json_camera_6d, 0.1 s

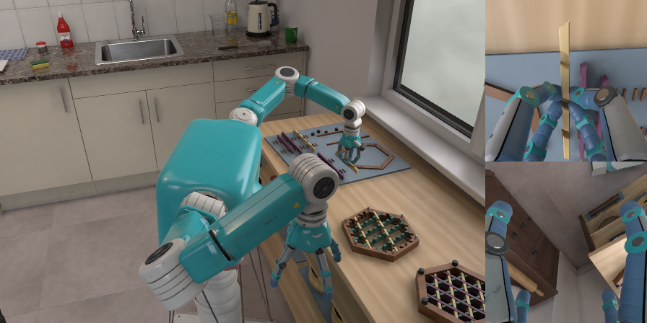R 126 212 870, 3 86 51, 90 -24 36, 126, tips 0 -73 123, 72 0 123, 0 72 123, -72 0 123. L 412 -1 1725, 4 86 51, -47 46 -75, 9, tips 0 11 123, 12 0 123, 0 -11 123, -11 0 122. Base. Camera 974, -3 -86 -51
{"right": {"position": [0.126, 0.212, 0.870], "rotation": [-0.432, -0.449, 0.782, 0.901, -0.241, 0.360], "gripper": 0.126, "thumb": [0.000, -0.073, 0.123], "index": [0.072, 0.000, 0.123], "middle": [0.000, 0.072, 0.123], "ring": [-0.072, 0.000, 0.123]}, "left": {"position": [0.412, -0.001, 1.725], "rotation": [0.883, 0.211, -0.419, -0.468, 0.463, -0.753], "gripper": 0.009, "thumb": [0.000, 0.011, 0.123], "index": [0.012, 0.000, 0.123], "middle": [0.000, -0.011, 0.123], "ring": [-0.011, 0.000, 0.122]}, "base": [0.000, 0.000, 0.000]}

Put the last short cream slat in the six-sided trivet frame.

{"right": {"position": [0.126, 0.212, 0.870], "rotation": [-0.432, -0.450, 0.781, 0.901, -0.241, 0.360], "gripper": 0.126, "thumb": [0.000, -0.073, 0.123], "index": [0.072, 0.000, 0.123], "middle": [0.000, 0.072, 0.123], "ring": [-0.072, 0.000, 0.123]}, "left": {"position": [0.428, 0.031, 1.670], "rotation": [0.862, 0.231, -0.451, -0.506, 0.453, -0.734], "gripper": 0.000, "thumb": [0.000, -0.001, 0.115], "index": [-0.005, 0.000, 0.113], "middle": [0.000, 0.007, 0.112], "ring": [0.005, 0.000, 0.113]}, "base": [0.000, 0.000, 0.000]}
